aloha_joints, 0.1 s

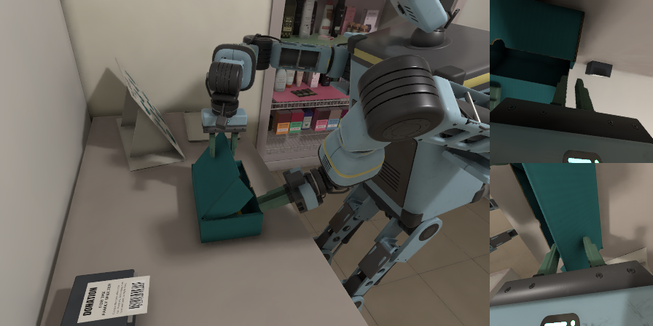R joints 108 22 -90 85 91 -91 -22, 518 -93 1032, 0 -1 -100, 100 -8 0, 45. L joints 127 4 -145 131 -164 87 148, 453 78 980, 90 -11 -42, 13 99 2, 16. Torso joints 482. Base. Camera 684 559 1459, -28 -78 -56, -95 29 7
[2.209, 0.066, -2.527, 2.294, -2.854, 1.526, 2.583, 0.15, 1.882, 0.387, -1.570, 1.487, 1.594, -1.596, -0.388, 0.41, 0.482, 0.000, 0.000, 0.000]

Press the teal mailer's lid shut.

[2.307, 0.276, -2.537, 2.372, -2.827, 1.307, 2.453, 0.15, 1.881, 0.420, -1.590, 1.593, 1.518, -1.548, -0.315, 0.40, 0.481, 0.000, 0.000, 0.000]
